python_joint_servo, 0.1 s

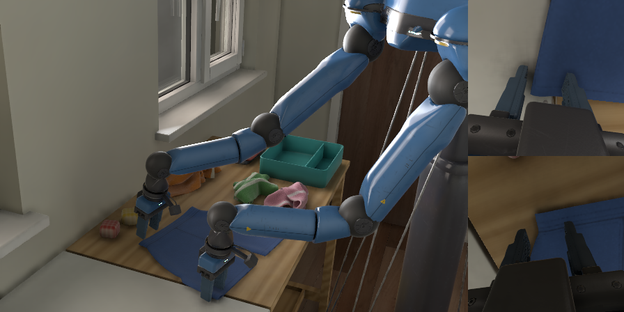R joints -7 44 40 -13 -77 55, 697 -189 59, 14 -20 -97, -72 -69 4, 46. L joints -14 21 73 6 -89 -33, 561 71 18, 6 -11 -99, -74 -67 3, 47. Torso joints 678. Base. Camera 830 1204 875, -24 -89 -39, -97 24 4
right.servo_j([-0.122, 0.769, 0.692, -0.223, -1.350, 0.957])
right.gripper.move(0.046)
left.servo_j([-0.250, 0.364, 1.269, 0.096, -1.550, -0.581])
left.gripper.move(0.047)
torso.move(0.678)
base.move(0.000, 0.000, 0.000)

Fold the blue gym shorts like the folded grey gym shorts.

right.servo_j([-0.122, 0.762, 0.726, -0.221, -1.376, 0.951])
left.servo_j([-0.250, 0.363, 1.330, 0.096, -1.610, -0.575])
torso.move(0.659)
